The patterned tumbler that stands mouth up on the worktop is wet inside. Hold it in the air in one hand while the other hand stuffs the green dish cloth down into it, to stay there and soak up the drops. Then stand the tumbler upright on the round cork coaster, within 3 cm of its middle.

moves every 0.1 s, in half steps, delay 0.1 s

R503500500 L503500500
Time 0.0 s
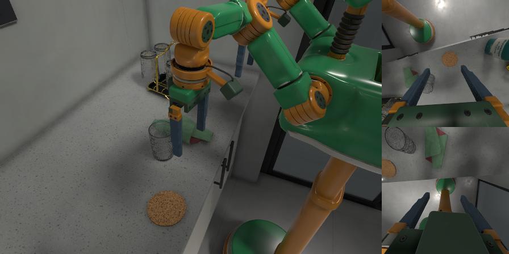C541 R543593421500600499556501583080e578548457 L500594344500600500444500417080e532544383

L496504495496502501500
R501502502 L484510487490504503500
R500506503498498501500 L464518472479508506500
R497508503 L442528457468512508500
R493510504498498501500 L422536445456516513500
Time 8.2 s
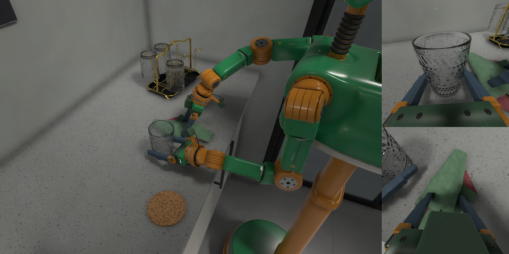C541 R495660431462592502506500600070e563591450 L473657404423531556559500581075e569637357

R503502500500500500490
R503502500500500500490
R503504500500500500490
R503504500500500500490
R504504502500500500490
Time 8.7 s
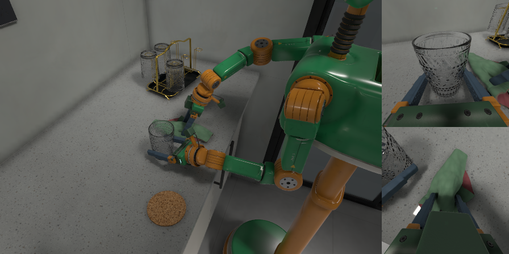C541 R495661430462592502506500600048e563591450 L473657404423531556559500581075e569637357

R503504503500500500490
R501504502500500500490
R503504500500500500490
R503504500500500500490
R503504500499500498490
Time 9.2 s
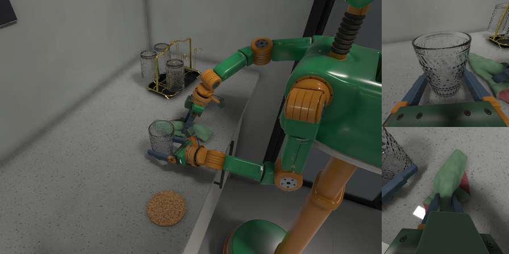C541 R495661431462592502506500600023e563591450 L473657404423531556559500581075e569637357

R503504500499500498490
R503504500500500500490
R501504502500500500492
R501504502500500500492
R503504500500500500493
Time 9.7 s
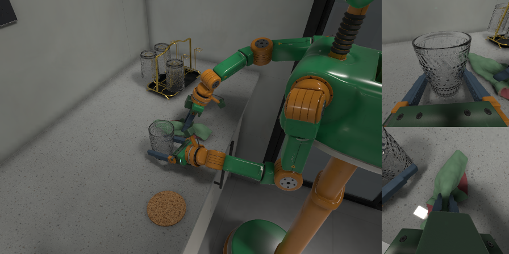C541 R495661431462593502506500600013e563591450 L473657404423531556559500581075e569637357

R503504500500500500493
R501504502500500500493
hold
hold
R504492502 L501498502
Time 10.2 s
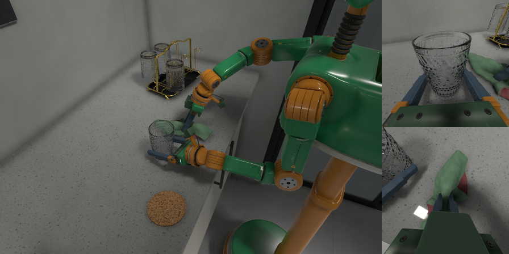C541 R495661430462592502506501600013e563591450 L473657404423531556559500581075e569637357

R506478501 L501494502
R507454502 L501486502
R513430503 L503476500
R520412502 L506472501
R524400501502500499500 L507468499
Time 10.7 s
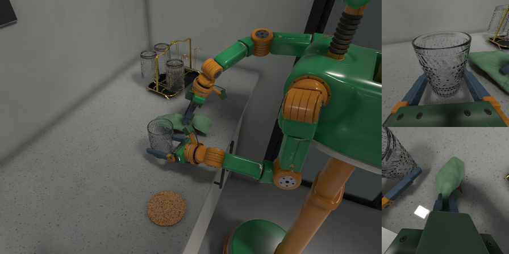C541 R496649431462593502506500600013e563585454 L472654404423531556559500581075e569637358

R527392501502502496500 L506468501
R533390502501504494500 L504468502
R535388502499504493500 L513472510500506500500
R541388503500504490500 L529476520501514502500
R547392503500506487500 L553478537500524503500e506496469
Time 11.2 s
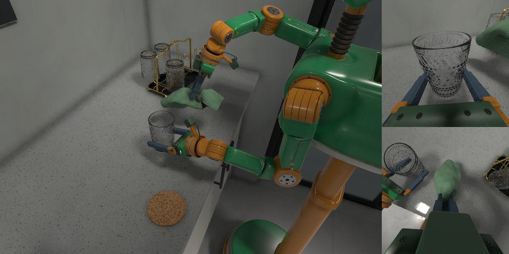C541 R504620431466594503508500600013e567568458 L474647406425531558561500579075e569638360

R554396503500506487500 L577480553500536503500
R561416502500506487500 L597484565500546500500
R564442502500506484500 L610488575502552499500
R552474504499506480500 L614488580501554502500
R538502502498506478500 L615488577501554502500
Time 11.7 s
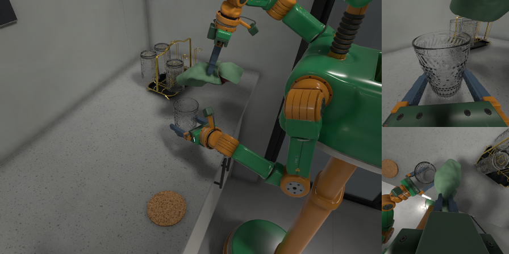C541 R518599431478598503513499599012e572556457 L497643421451531581586500552075e572636351

R523524502498504478500 L605490569502550499500
R511534501498500481500 L591492557502544499500
R504534499497500484500 L566494539500532500500
R504530499499502486500 L545494523500520500500
R504520499500502490500 L524496511
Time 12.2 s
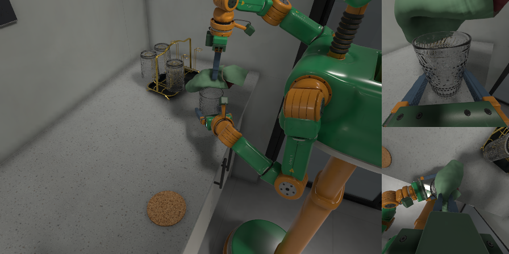C541 R521606431496600501514500599012e569559454 L520642436484531594599500517075e569636349

R506512498501500494500
R506506501
hold
hold
hold
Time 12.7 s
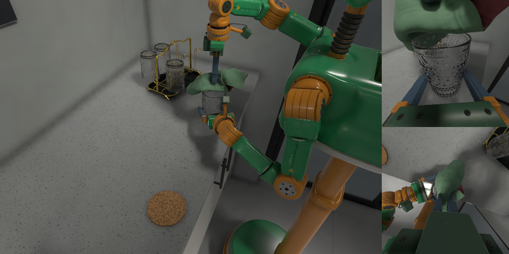C541 R522608431500600501514499599012e567561452 L521642437486531594599500515075e569636349

R504506499
R506516498
R506528495
R508534494
R506530495
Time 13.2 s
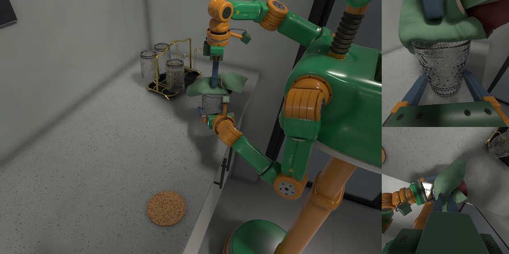C541 R522612430500600501514499599012e567563453 L521642437486531594599500515075e568636349

R506522498498500501538
hold
hold
R504500499
hold
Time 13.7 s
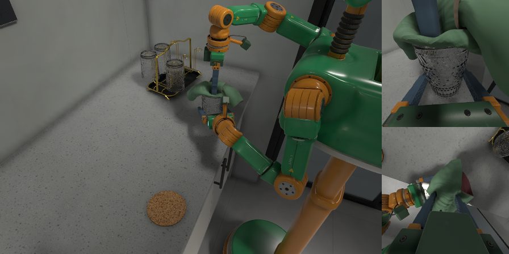C541 R522616430500600501514499599050e567565455 L521642437486531594599500515075e569636349

R504494499
R504484499
R503470500
R503458500 L503498500500502500500
R504462499
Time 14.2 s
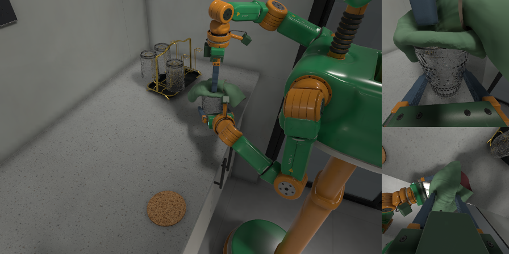C541 R522611430500600500514500599050e567563454 L521641437486531594599500515075e568636349

R504474499502500499500 L504498499
R504488502 L504498499
R504496502500500500500
hold
R506500501
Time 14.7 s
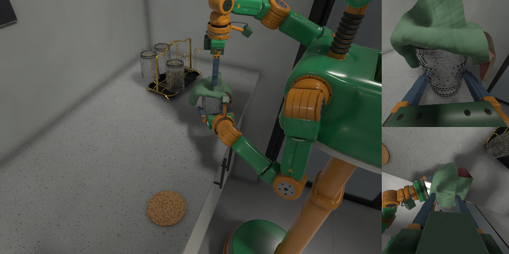C541 R522606430500600501514499599050e567561451 L521641437487531594599500514075e568636349

hold
hold
hold
hold
hold
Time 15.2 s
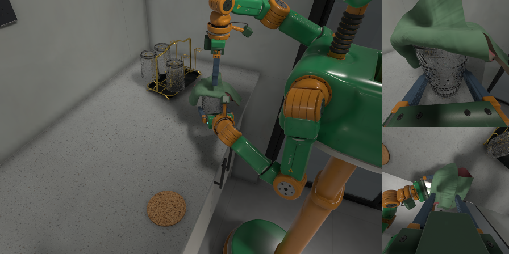C541 R522607430500600501514499599050e567561451 L521641437487531594599500514075e568636349

hold
hold
hold
hold
hold
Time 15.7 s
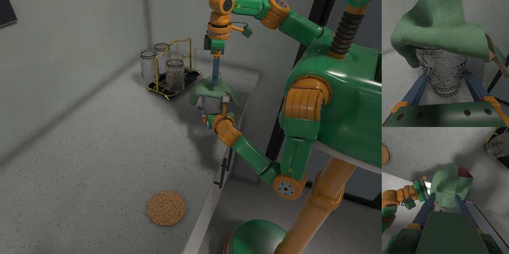C541 R522607430500600501514499599050e567561451 L521641437487531594599500514075e568636349

hold
hold
R503490500
R503480500
R504466499
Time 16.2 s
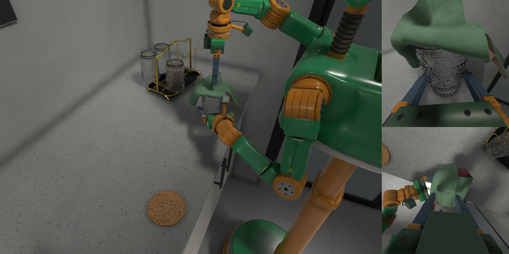C541 R522605430500600501514499599050e567560450 L521641437487531594599500514075e568636349

R506458501500500500460
R506462501500500500460
R506476501500500500462
R504490502
R504496502
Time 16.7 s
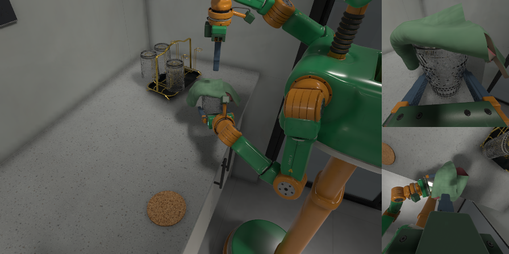C541 R522597430500600500514500599000e567557444 L521641437487531594599500514075e568636349

hold
hold
hold
hold
R507502499
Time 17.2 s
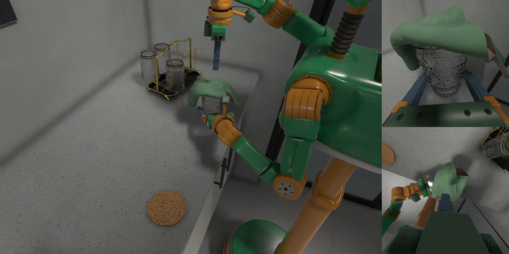C541 R522596430500600501514499599000e567557443 L521641437487531594599500514075e568636349

hold
hold
hold
hold
R506508501
R506518501
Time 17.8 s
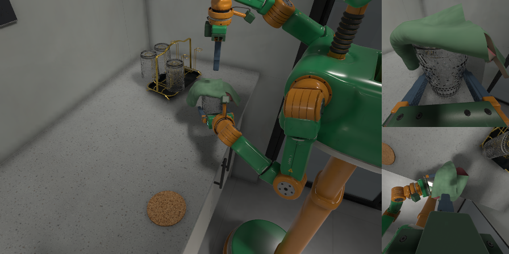C541 R522597430500600501514499599000e567557443 L521641437487531594599500514075e568636349

R505532503
R505544503
R505550503
R505552503
R507552502
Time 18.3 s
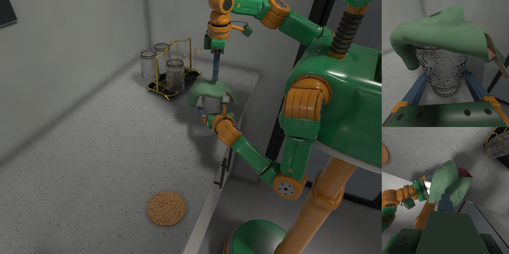C541 R522608430501600501514499599000e567561451 L521641437487531594599500514075e568636349

R507552502
R506552501
R504550499
R504550499
R503548497
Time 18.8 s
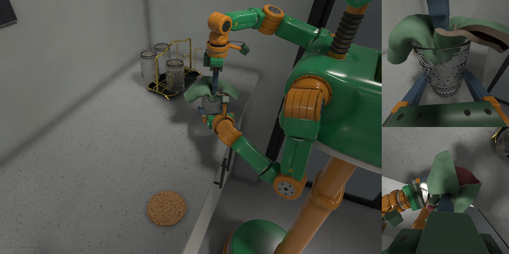C541 R523622431501600501515499599000e566567456 L521642437487531594599500514075e568636349

R503544497
R505538496
R505534496500498503500
R504530499
R504530499
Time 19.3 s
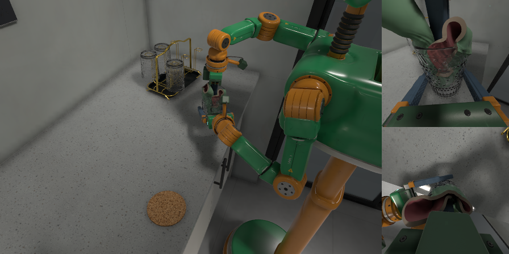C541 R522633430500600501514499599000e565573458 L521641437487531594599500514075e568636349

R504530499e499508498
R504530499
R504526499
R504520499
R504510499
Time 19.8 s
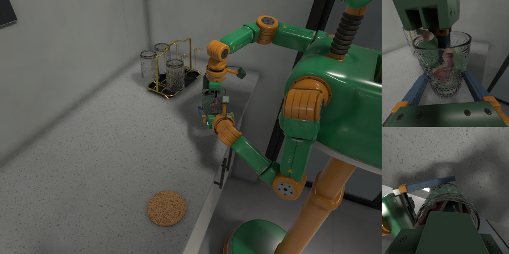C541 R522641430500600501514499599000e565576458 L521641437487531594599500514075e568637349

R503490500
R503468500
R503444500
R503430500
R503424500
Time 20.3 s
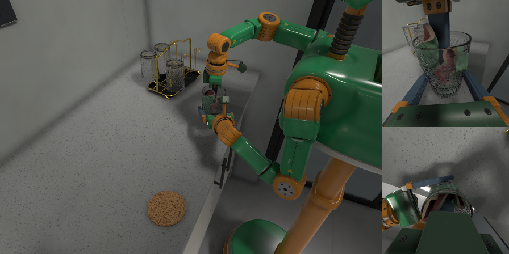C541 R522633430500600501514499599000e565573458 L521641437487531594599500514075e568636349

R503424500
R504424502
R504430502500502500500
R504446502
R503466500
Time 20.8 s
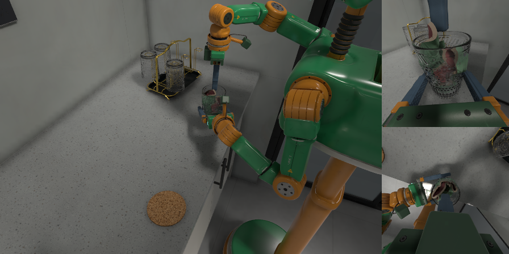C541 R522614430500600500514500599000e567564455 L521641437487531594599500514075e568636349

R504482499
hold
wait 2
R504500502
R504500499
R504502492
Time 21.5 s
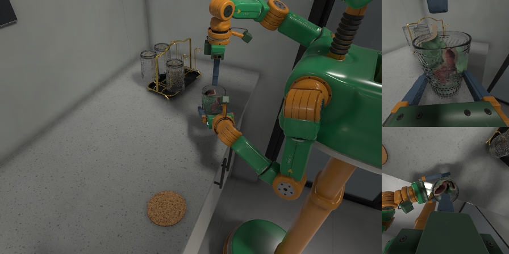C541 R522610430500600501514500599000e567562453 L521641437487531594599500514075e568636349

R503506482
R503510472
R502516467
R502526483
R504534502
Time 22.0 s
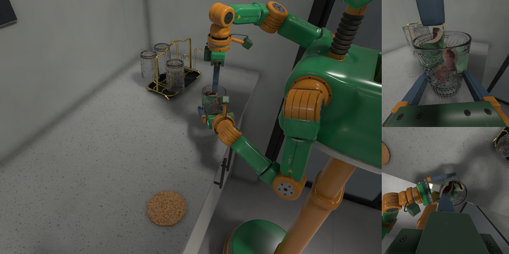C541 R522614424500600501514499599000e566563449 L521641437487531594599500514075e568636349

R507538515
R506538521
R505540519
R507542515
R507540512
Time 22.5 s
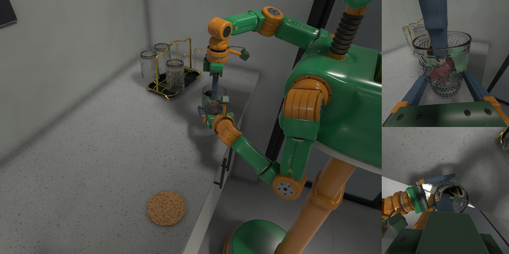C541 R522624428500600501515499599000e565568454 L521641437487531594599500514075e568636349

R505536509
R504532507
R505524506
R505506503
R504482502
